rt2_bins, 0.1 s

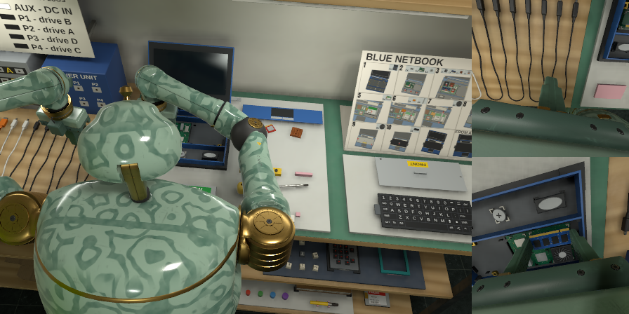R 523 73 881, 1 1 -100, 0 100 1, 66. L 405 269 968, 6 -1 -100, -17 -99 0, 0. Base. Camera -261 -186 1842, 60 2 -80, 8 -100 3

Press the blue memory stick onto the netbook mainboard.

0 128 128 126 128 128 128 124 128 128 128 128 128 128 255 128 128 128
